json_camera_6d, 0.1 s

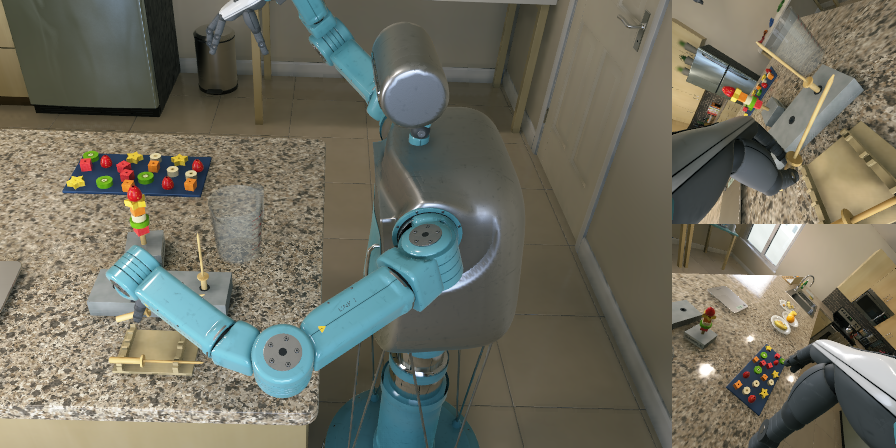R -222 -398 1472, -3 79 62, -100 -2 -3, 96, tips 15 -12 123, 21 106 124, 4 106 125. L -376 167 1230, -28 78 56, 15 61 -78, 0, tips 15 -36 124, 16 -57 125, 6 -44 65. Base. Camera 991, 4 -78 -62
{"right": {"position": [-0.222, -0.398, 1.472], "rotation": [0.009, 0.617, -0.787, -0.999, -0.021, -0.028], "gripper": 0.096, "thumb": [0.015, -0.012, 0.123], "index": [0.021, 0.106, 0.124], "middle": [0.004, 0.106, 0.125]}, "left": {"position": [-0.376, 0.167, 1.230], "rotation": [0.950, 0.131, 0.282, 0.146, 0.614, -0.776], "gripper": 0.000, "thumb": [0.015, -0.036, 0.124], "index": [0.016, -0.057, 0.125], "middle": [0.006, -0.044, 0.065]}, "base": [0.000, 0.000, 0.000]}

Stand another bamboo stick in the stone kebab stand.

{"right": {"position": [-0.222, -0.398, 1.472], "rotation": [0.009, 0.616, -0.788, -0.999, -0.021, -0.028], "gripper": 0.096, "thumb": [0.015, -0.012, 0.123], "index": [0.021, 0.106, 0.124], "middle": [0.004, 0.106, 0.125]}, "left": {"position": [-0.375, 0.154, 1.235], "rotation": [0.962, -0.029, 0.271, 0.232, 0.607, -0.760], "gripper": 0.000, "thumb": [0.016, -0.047, 0.120], "index": [0.018, -0.046, 0.121], "middle": [0.006, -0.044, 0.063]}, "base": [0.000, 0.000, 0.000]}
